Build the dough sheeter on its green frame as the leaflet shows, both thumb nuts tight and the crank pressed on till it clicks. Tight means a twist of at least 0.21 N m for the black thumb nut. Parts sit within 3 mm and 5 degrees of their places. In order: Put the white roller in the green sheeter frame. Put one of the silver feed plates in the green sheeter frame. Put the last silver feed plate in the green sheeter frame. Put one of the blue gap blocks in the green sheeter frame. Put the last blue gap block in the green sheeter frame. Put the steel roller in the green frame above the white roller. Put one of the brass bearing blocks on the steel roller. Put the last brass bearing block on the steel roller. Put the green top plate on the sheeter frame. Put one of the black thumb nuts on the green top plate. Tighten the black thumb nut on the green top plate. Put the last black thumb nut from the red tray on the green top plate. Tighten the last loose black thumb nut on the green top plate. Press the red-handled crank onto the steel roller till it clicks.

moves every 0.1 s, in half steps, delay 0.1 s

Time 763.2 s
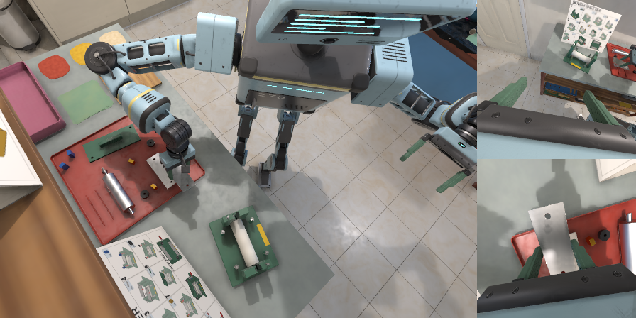C566 R465719323490595470421474444055e414657391 L642652309443562447431499573110e696678380

R550462419478508499500
R563466427487508492500
R565472423492506487500
R560476418494506487500
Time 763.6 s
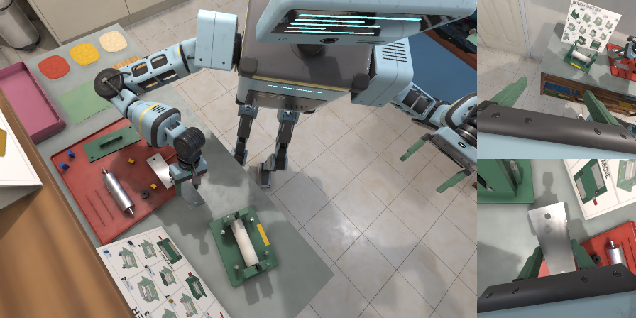C566 R478711306493591460417472451055e421669375 L642652309443562447431499573110e696678380

R551482411494506489500
R546486408494506491500
R544492406495506493500
R544496406497506492500
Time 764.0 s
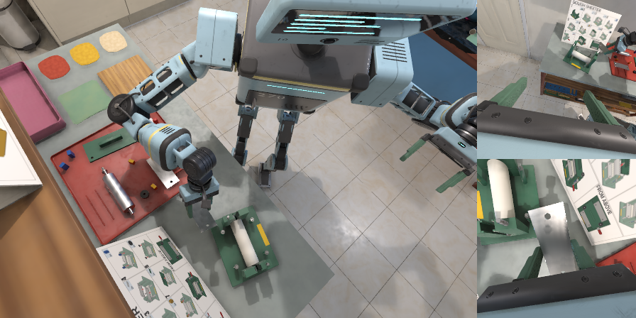C566 R488708289497590457414476456055e430674362 L642652309443563447431499573110e696678380

R544502408505506493500
R541508413517506493500
R537516425530508495500
R533520438538506498500
